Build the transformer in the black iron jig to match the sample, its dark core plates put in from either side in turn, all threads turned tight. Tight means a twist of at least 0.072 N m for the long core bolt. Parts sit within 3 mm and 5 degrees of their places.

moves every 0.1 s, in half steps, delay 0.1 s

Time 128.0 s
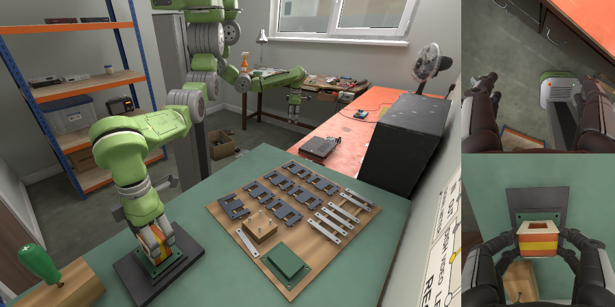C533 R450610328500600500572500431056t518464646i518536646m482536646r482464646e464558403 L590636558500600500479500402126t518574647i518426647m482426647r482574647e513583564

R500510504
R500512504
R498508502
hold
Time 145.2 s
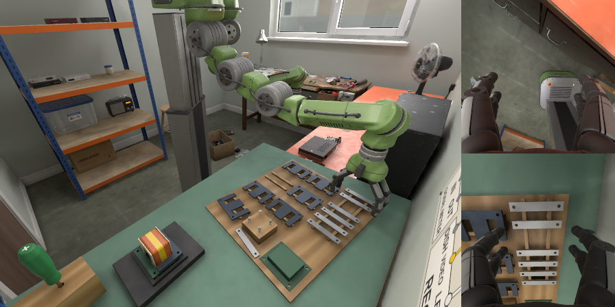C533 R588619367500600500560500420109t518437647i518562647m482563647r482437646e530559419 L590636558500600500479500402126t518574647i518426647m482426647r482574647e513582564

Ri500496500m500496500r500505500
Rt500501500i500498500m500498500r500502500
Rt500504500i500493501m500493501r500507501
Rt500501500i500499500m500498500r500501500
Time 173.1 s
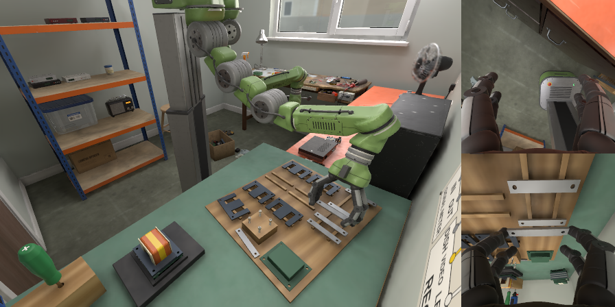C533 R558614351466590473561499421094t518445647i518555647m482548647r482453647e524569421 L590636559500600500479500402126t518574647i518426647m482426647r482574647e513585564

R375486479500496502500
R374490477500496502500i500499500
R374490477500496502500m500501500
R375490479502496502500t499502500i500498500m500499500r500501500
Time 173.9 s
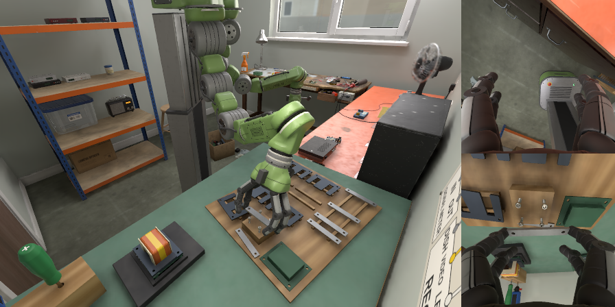C533 R508610342468590471567499425092t518447647i518555646m482545647r482456647e498583424 L590636558500600500479500402126t518574647i518426647m482426647r482574647e513585564

R375488479500496502500t500505500i500493500m500499500r500501500
R377490479500496502500t500504500i500494500m500501500r500499500
R377490479500496502500i500495500m500503500r500497500
R377490481498494502500t500503500
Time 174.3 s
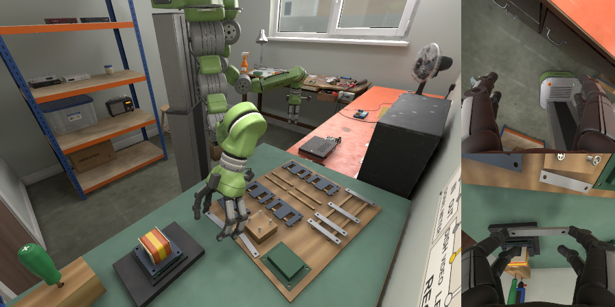C533 R482608337469590470569500428092t518447646i518555646m482543647r482458647e487585424 L590636558500600500479500402126t518574647i518426647m482426647r482574647e513585564

R383498481i500495501m500503500r500497500
R391514482500496502500
R419528487t500502501i500496501
R458540494
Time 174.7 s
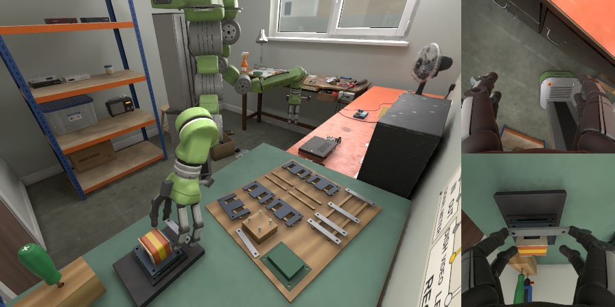C533 R457610332469590469572500430093t518446646i518555646m482546647r482455647e477585422 L589636558500600500479500402126t518574647i518426647m482426647r482574647e513585564

R486534501498500500500i500496500m500501500r500499500
R498516504
hold
hold
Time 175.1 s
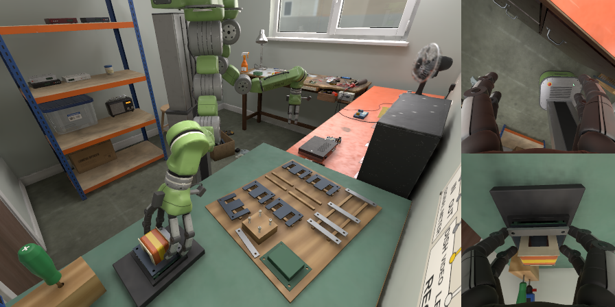C533 R454616332470590469572500430093t518446647i518555646m482546647r482454647e475587423 L590636558500600500479500402126t518574647i518426647m482426647r482574647e513585564

hold
R494506497
R493512493
hold
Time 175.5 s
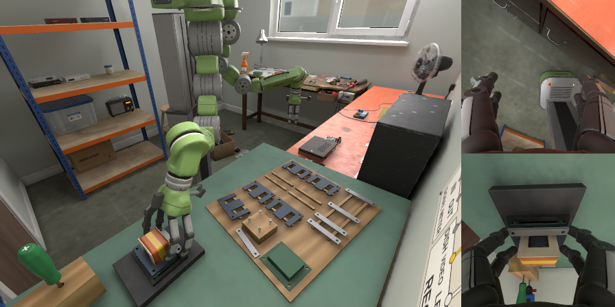C533 R453617331470590469572500430093t518446647i518555646m482546647r482454647e475587423 L590636558500600500479500402126t518574647i518426647m482426647r482574647e513585564

hold
hold
Rt500501500i500498500
R498500502t500499500i500500501
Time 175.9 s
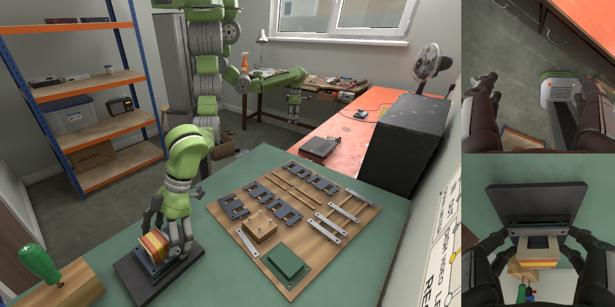C533 R453618331469590469572500430093t518446647i518555646m482546647r482454647e474587423 L590636558500600500479500402126t518574647i518426647m482426647r482574647e513585564

Ri500501500m500501500r500499500
Rt500498500i500502500m500502500r500498500
Rt500498500i500502500m500503500r500497500
Rt500497500i500503500m500504500r500496500
Rt500494500i500508500m500512500r500488500
Rt500493500i500509500m500514500r500486500
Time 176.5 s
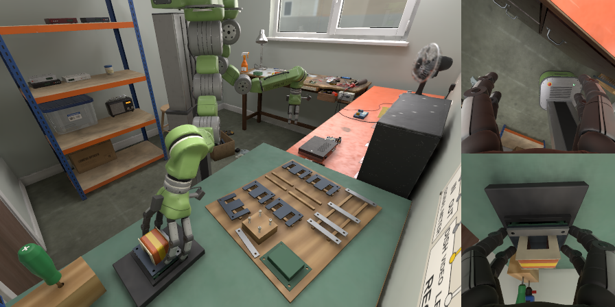C533 R453618331470590469572500430099t518442647i518557647m482549647r482451647e474587423 L590636558500600500479500402126t518574647i518426647m482426647r482574647e513585564

Rt500496500i500505500
Ri500501500
Ri500498500
hold
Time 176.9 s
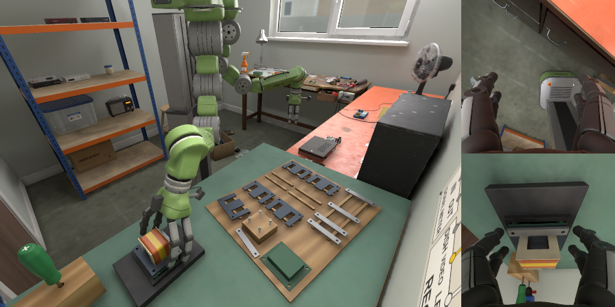C533 R453618331470590469572500430112t518437647i518565647m482562647r482438647e474587423 L590636558500600500479500402126t518574647i518426647m482426647r482574647e513585564

R500484504
R504460504
R531456513502502496500
R574474531509504491500
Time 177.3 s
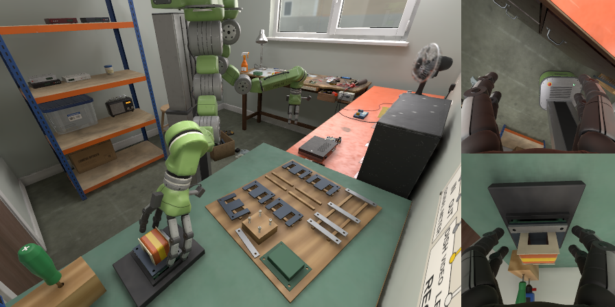C533 R454614331470590469572500430110t518436647i518563647m482563647r482438647e475586422 L590636558500600500479500402126t518574647i518426647m482426647r482574647e513585564

R603492541511506487500
R616500547513508485500
R618504549514508483500
R618502547514506483500
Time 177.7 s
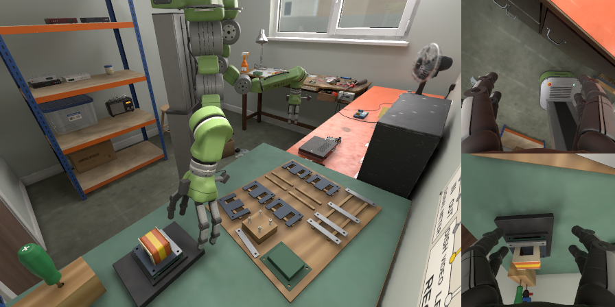C533 R474611339476594476569499427110t518436647i518563647m482563647r482438647e481585423 L590636559500600500479500402126t518574647i518426647m482426647r482574647e513585564

R618502547514506483500
R620504549516508483500
R620504549516508483500
R618502547516506483500
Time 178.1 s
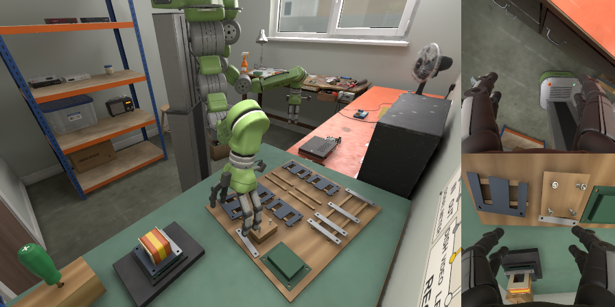C533 R500613349486598486565498424110t518436647i518563647m482563647r482438647e489583425 L590636558500600500479500402126t518574647i518426647m482426647r482574647e513585564

R616504547514506483500
R610506546513506485500
R587516538511506489500
R552532523507504493500
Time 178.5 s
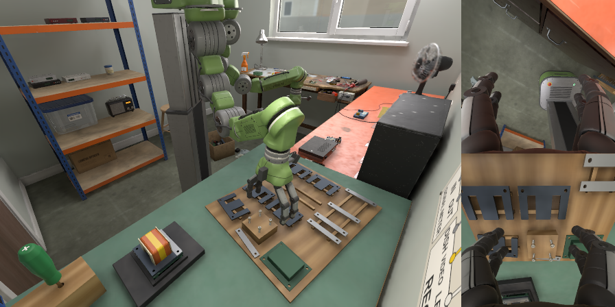C533 R525614358496600496561500421110t518436647i518563647m482563647r482438647e496581425 L590636558500600500479500402126t518574647i518426647m482426647r482574647e513585564

R521532510
R506516505
R498502504500500498500
hold
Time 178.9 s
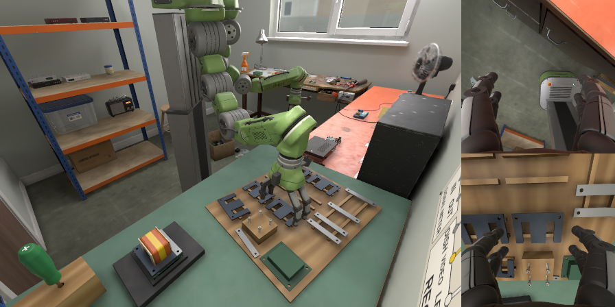C533 R533620361499600500559500420110t518436647i518563647m482563647r482438647e499584426 L590636558500600500479500402126t518574647i518426647m482426647r482574647e513585564

hold
hold
Rt500503500i500498500m500498500r500502500
Rt500505500i500495500m500496500r500505500
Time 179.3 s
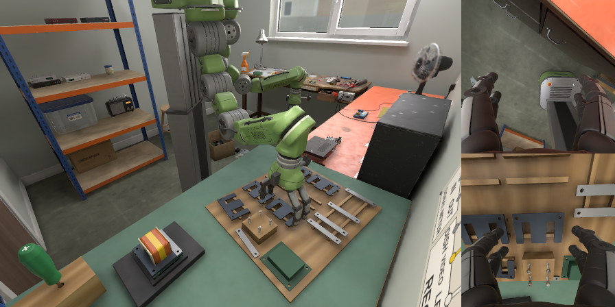C533 R532620361500600500559500420110t518437647i518563647m482563647r482438647e498584426 L590636559500600500479500402126t518574647i518426647m482426647r482574647e513585564

hold
Ri500499500m500500499r500501500
Rt500502501i500495501m500495501r500505501
Rt500499500i500499500m500498500r500501500
R500498502t501500500i500498500m500497500r500502500
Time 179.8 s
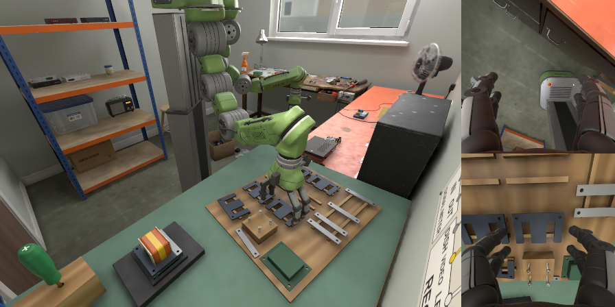C533 R532620361500600500559500420099t518442647i518557647m482558647r482443647e498584426 L590636558500600500479500402126t518574647i518426647m482426647r482574647e513585564

Rt500504500i500493500m500492500r500507500
R500500502t500501500i500499500m500499500r500501500
R502512502i500502500m500503500r500497500
R506524503500500498500
R504524502t500500499
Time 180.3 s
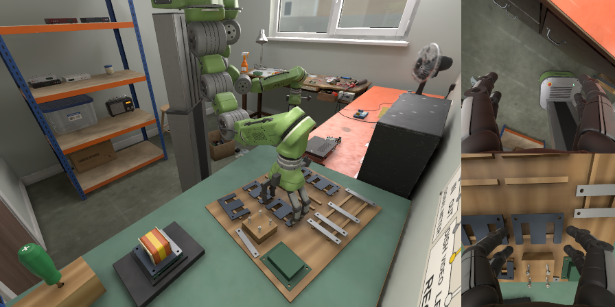C533 R533621361499600500559500420096t518443647i518555647m482555647r482445647e499584426 L590636558500600500479500402126t518574647i518426647m482426647r482574647e513585564

R502520502
R502510496
R505500492
R505496494
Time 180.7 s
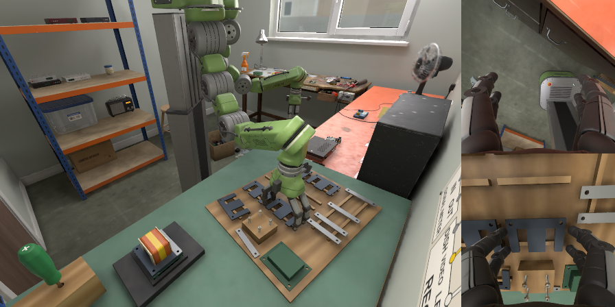C533 R534626361500600500559500419099t518442646i518557647m482558647r482442647e499586426 L590636558500600500479500402126t518574647i518426647m482426647r482574647e513585564

R502498500
R498504504
R495508508t500501501
R495506506
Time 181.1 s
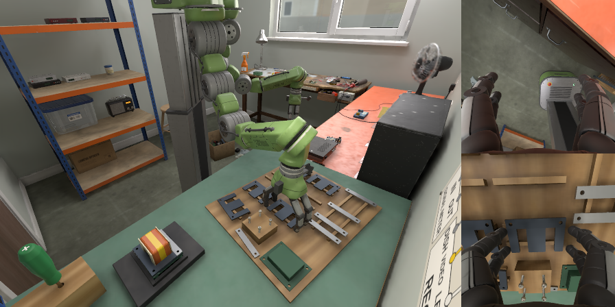C533 R535626360500600500559500420099t518442646i518557647m482558647r482442647e499585425 L590636558500600500479500402126t518574647i518426647m482426647r482574647e513585564

hold
hold
hold
Rt501502500i500498500m500498500r500502500
R500502504t501504500i500496500m500496500r500504500
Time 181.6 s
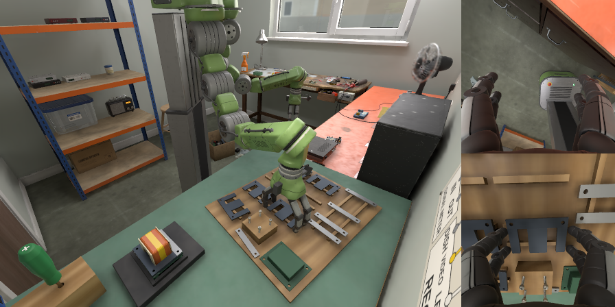C533 R534626360500600500560500420097t518443647i518557647m482557647r482442647e499586425 L590636558500600500479500402126t518574647i518426647m482426647r482574647e513585564

hold
R500502504t500504500i500496500m500496500r500504500
Rt500504500i500501500m500501500r500505500
Rt500501500i500498500m500498500r500502500
Rt501505501i500492501m500492501r500508501
Rt501508501i500485501m500485501r500513501
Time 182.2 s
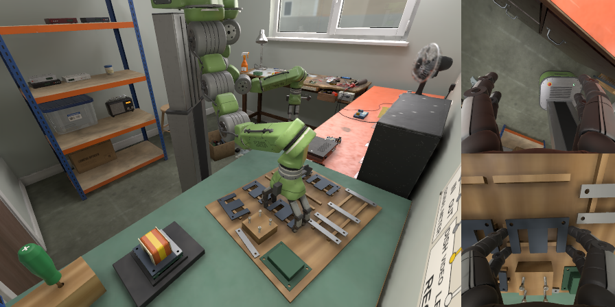C533 R534627360500600500560500420093t518445647i518554647m482554647r482446647e499586425 L590636558500600500479500402126t518574647i518426647m482426647r482574647e513585564

hold
Rt500509501i500488500m500488500
R500498504i500489500m500489500
R500478504
R494452501
R468430493498498500500
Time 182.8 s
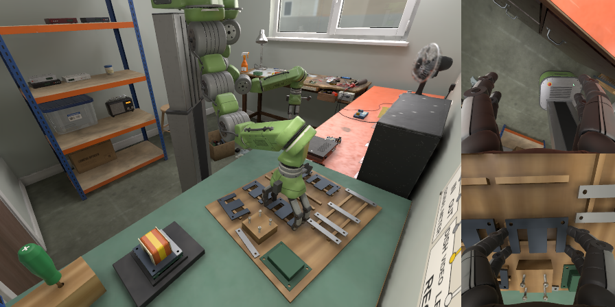C533 R534624360500600500560500420091t518445647i518553647m482553647r482446647e499585425 L590636558500600500479500402126t518574647i518426647m482426647r482574647e513585564

R437426484500496500500
R408448474500494500500
R386478468500494500500
R379498463500494500500
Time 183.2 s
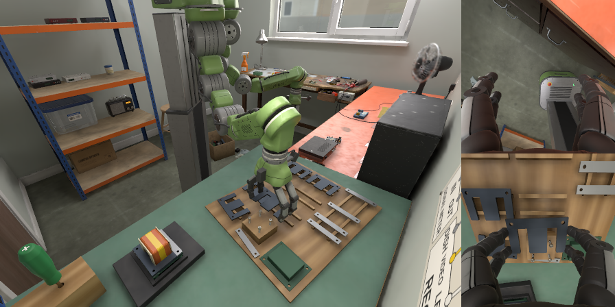C533 R516612355501600500563499422091t518445647i518553647m482553647r482446647e492578423 L590636559500600500479500402126t518574647i518426647m482426647r482574647e513585564

R379502463500492502500
R381502463500492502500
R381502465500492502500
R378500467500492500500
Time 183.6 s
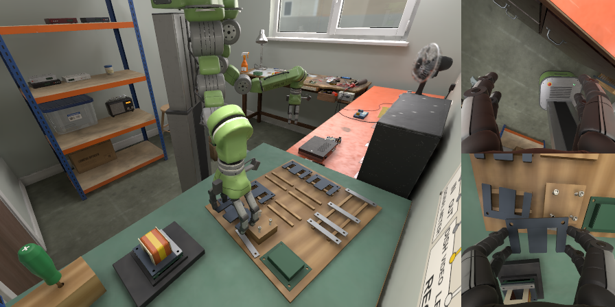C533 R493613348500600500567500425091t518445647i518553647m482553647r482446647e484578420 L590636558500600500479500402126t518574647i518426647m482426647r482574647e513585564

R378500467500494500500
R385500465498494502500
R396504469498494502500
R426512479498496502500
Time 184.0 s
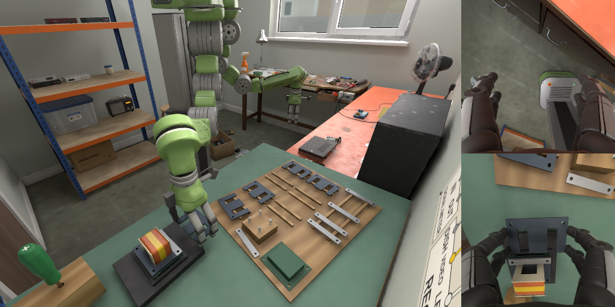C533 R468614340500600500571500429091t518445647i518553647m482553647r482446647e474575414 L589636558500600500479500402126t518574647i518426647m482426647r482574647e513585564

R455518490
R480512496
R496502502500498500500
hold
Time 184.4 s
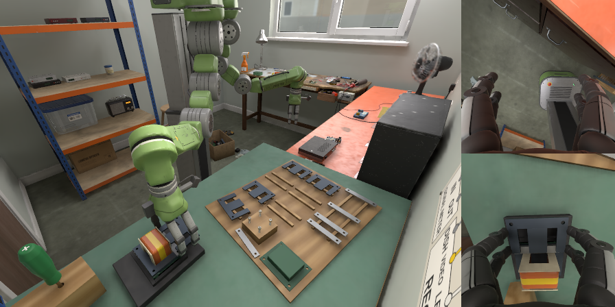C533 R459618337500600500572500430091t518445647i518553647m482553647r482446647e469575412 L590636558500600500479500402126t518574647i518426647m482426647r482574647e513585564

hold
R496496498500502498500
R494496495502502496500
R491496493502502496500
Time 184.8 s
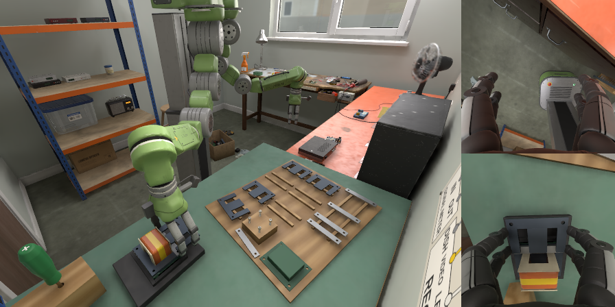C533 R459617337501600501572500430091t518445647i518553647m482553647r482446647e469575411 L590636558500600500479500402126t518574647i518426647m482426647r482574647e513585564

R489498491502502498500
R481496484
R476496478
R470496473
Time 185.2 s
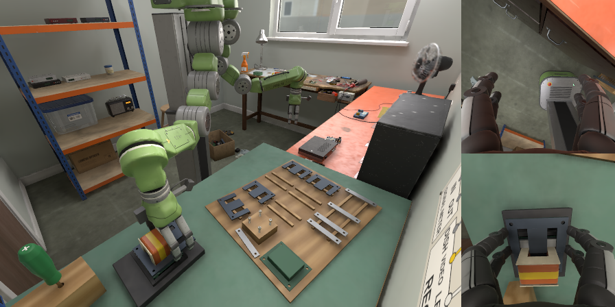C533 R456618334502600502571500430091t518445647i518553647m482553647r482446647e467572408 L590636558500600500479500402126t518574647i518426647m482426647r482574647e513585564

R468496471
R472496477
R481496484
R490502495
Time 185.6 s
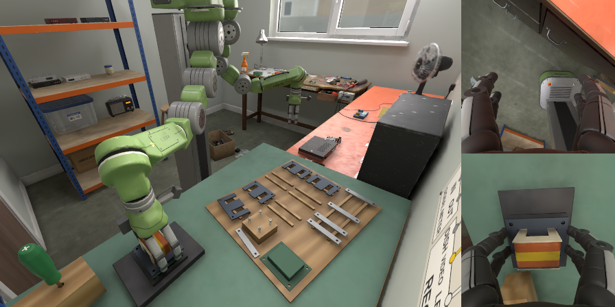C533 R451618328502600503571500430091t518445647i518553647m482553647r482446647e464566402 L590636558500600500479500402126t518574647i518426647m482426647r482574647e513585564

R496504500
hold
hold
hold
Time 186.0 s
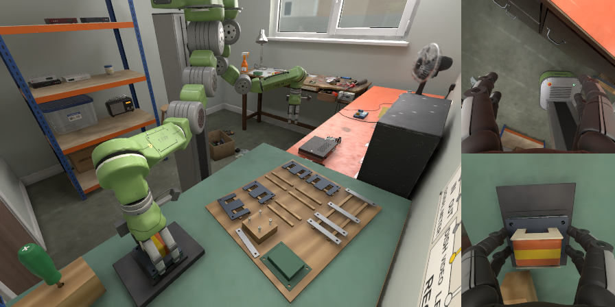C533 R450618327502600502571500430091t518446647i518553647m482553647r482446647e463566401 L590636559500600500479500402126t518574647i518426647m482426647r482574647e513585564

Rt501506500i500491500m500491500r500510500
Rt500502500i500497500m500497500r500503500
R500500504t500499500i500501500m500501500r500499500
Rt500499500i500501500m500501500r500499500
Rt500498500i500502500m500502500r500498500
Rt500498500i500502500m500502500r500498500
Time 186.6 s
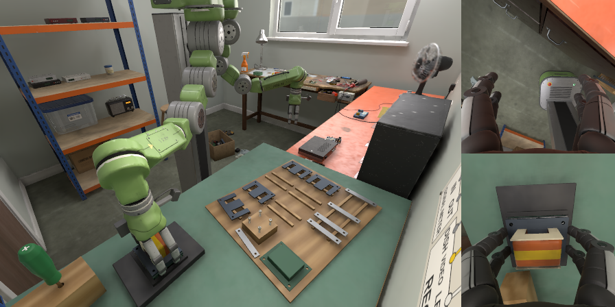C533 R450619327502600502571500430095t518444647i518555647m482555647r482444647e463566401 L590636558500600500479500402126t518574647i518426647m482426647r482574647e513585564

Rt500494500i500505500m500505500r500494500
Rt500494500i500507500m500507500r500494500
hold
hold
Rr500499500
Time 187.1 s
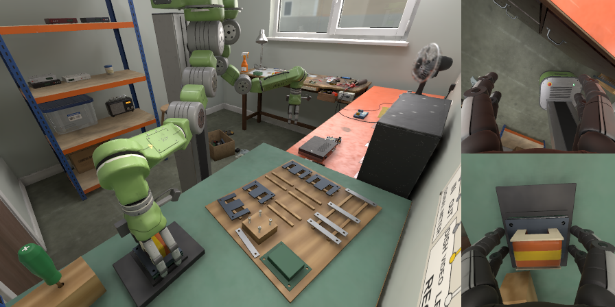C533 R450619327502600502571500430108t518437647i518562647m482562647r482438647e463566401 L590636558500600500479500402126t518574647i518426647m482426647r482574647e513585564

hold
R498494502
R498474502
R504448502
R521424508
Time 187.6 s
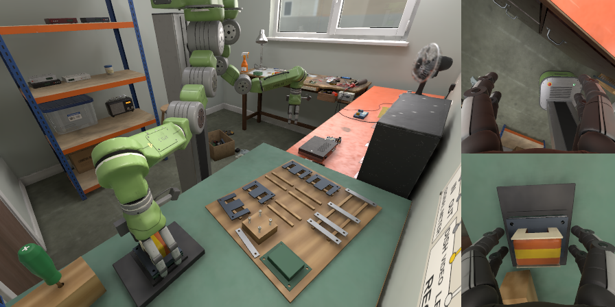C533 R450617327502600502571500430109t518437647i518562647m482563647r482437647e463565401 L590636558500600500479500402126t518574647i518426647m482426647r482574647e513585564

R547418516
R580446523500502500500
R608482530502504500500
R622506531502504500500
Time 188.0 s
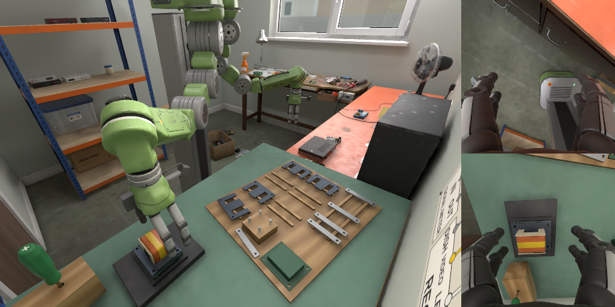C533 R460602330502600501571499429109t518437647i518562647m482563647r482437647e468563402 L589636559500600500479500402126t518574647i518426647m482426647r482574647e513585564

R622512531502504500500
R620516533502506500500
R618516533500506500500
R618514533
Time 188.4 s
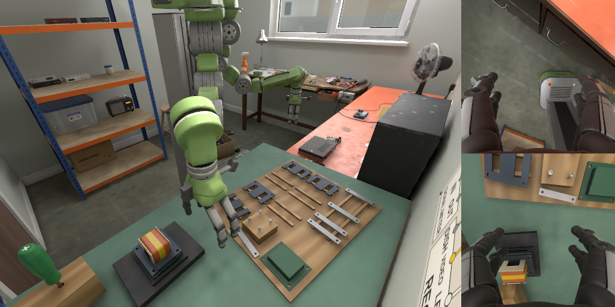C533 R486605336501600502568501427109t518437647i518562647m482563647r482437647e480568408 L590636558500600500479500402126t518574647i518426647m482426647r482574647e513585564

R620514533500504498500
R620514533500504500500
R618514533500504500500
R618514533500504498500
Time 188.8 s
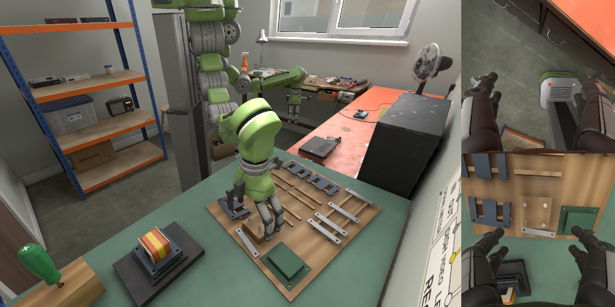C533 R512608342500600501565501424109t518437647i518562647m482563647r482437647e492572411 L590636558500600500479500402126t518574647i518426647m482426647r482574647e513585564

R618514533498504498500
R618514533498504500500
R618514533498504500500
R618512531498504498500
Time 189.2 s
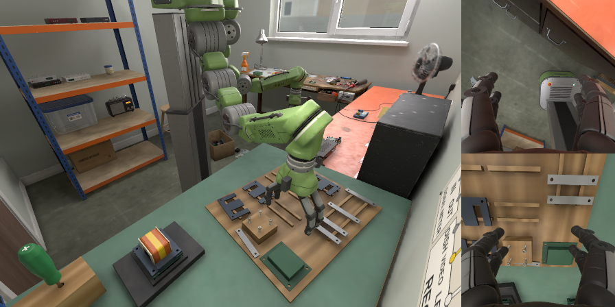C533 R538612349500600501563501422109t518437647i518562647m482563647r482437647e504573413 L590636558500600500479500402126t518574647i518426647m482426647r482574647e513585564

R616512531498504498500
R612512530498504500500
R602514529
R572518521498502498500
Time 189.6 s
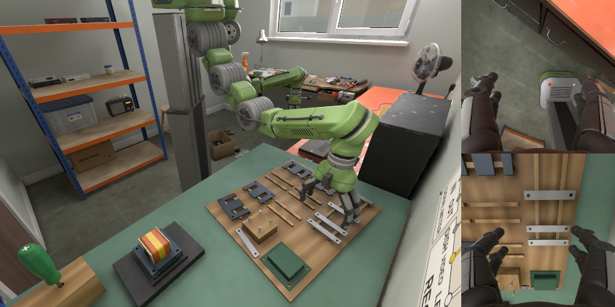C533 R566616356499600501560501420109t518437647i518562647m482563647r482437647e521566415 L590636558500600500479500402126t518574647i518426647m482426647r482574647e513585564

R539522512
R514514505
hold
hold
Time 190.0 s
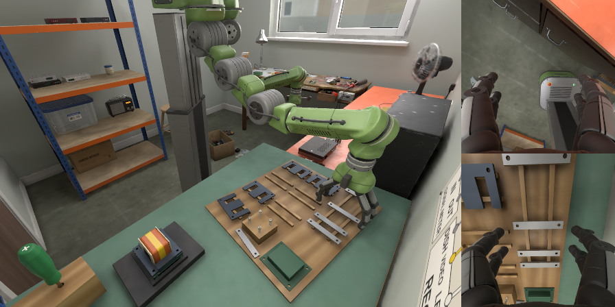C533 R575620358499600500560501420109t518437647i518562647m482563647r482437647e524564415 L590636558500600500479500402126t518574647i518426647m482426647r482574647e513585564

R498498502
hold
Rt500503500i500498500m500497500r500503500
Rt500504500i500496501m500495501r500505501
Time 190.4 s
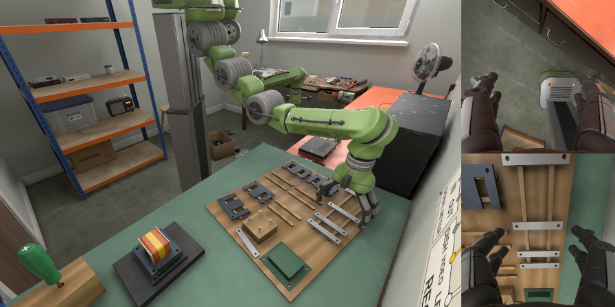C533 R575620358500600500560500420109t518437647i518562647m482563647r482437647e523564415 L590636558500600500479500402126t518574647i518426647m482426647r482574647e513585564

Rt500508501i500490502m500490502r500510502
Rt500499500i500499500m500499500r500501500
R498500502t500502500i500496500m500495500r500505500
R500516504t500498499i500504498m500504499r500496499
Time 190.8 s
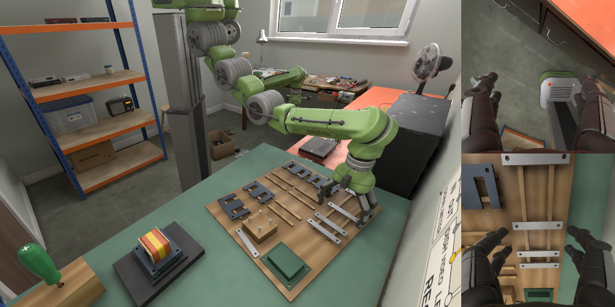C533 R575620358500600500560500420099t518441647i518557648m482556648r482444648e523564415 L590636558500600500479500402126t518574647i518426647m482426647r482574647e513585564

R499532506500502498500
R499532506i500504499
R498522502t500499500
R498510502
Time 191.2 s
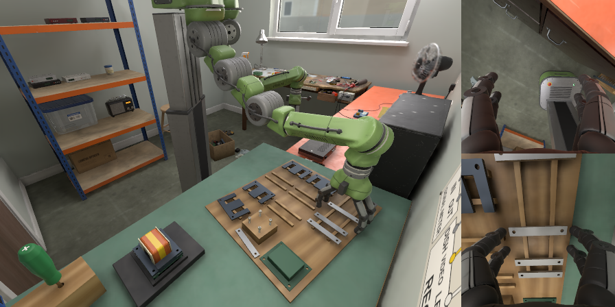C533 R575626358500600500559500419103t518441647i518560647m482559647r482441647e523566415 L590636558500600500479500402126t518574647i518426647m482426647r482574647e513585564

hold
hold
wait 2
Rt500506500i500495500m500496500r500504500
hold
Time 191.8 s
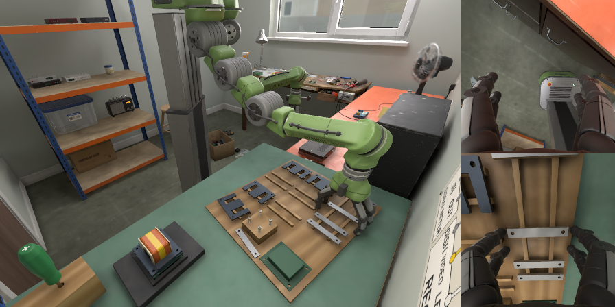C533 R575627358500600500559500419104t518440647i518560647m482559647r482440647e523566416 L590636558500600500479500402126t518574647i518426647m482426647r482574647e513585564

Ri500495500m500496500r500504500
Rt500502500i500495500m500496500r500505500
Rt500497500i500499500m500496500
Rm500496500r500505500
Rt500503501i500494501
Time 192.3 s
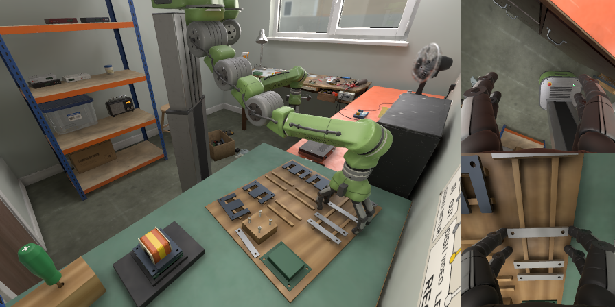C533 R575627358500600500559500419095t518443647i518555646m482554647r482446647e523566416 L590636558500600500479500402126t518574647i518426647m482426647r482574647e513585564

Rt500508501i500488501m500491501r500509501
Rt500508500i500488500m500491500r500509500
R498498502t500508500m500492500
Ri500488500m500497500r500503500
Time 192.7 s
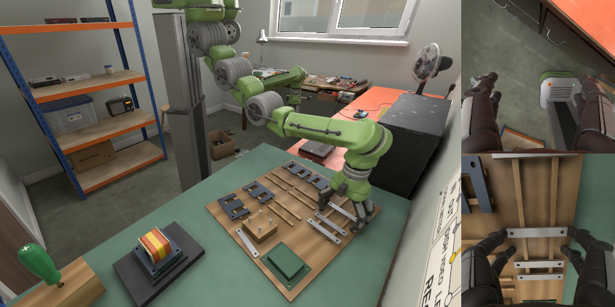C533 R575627358500600500559500419092t518445647i518552647m482546647r482454647e523566416 L590636559500600500479500402126t518574647i518426647m482426647r482574647e513585564

Rt500507500i500490500m500501500r500499500
R494486501t500505500i500492500m500504500r500496500
R484466499t500504500i500494500m500506500r500494500
R457458490500498500500t500503500i500495500m500503500r500497500
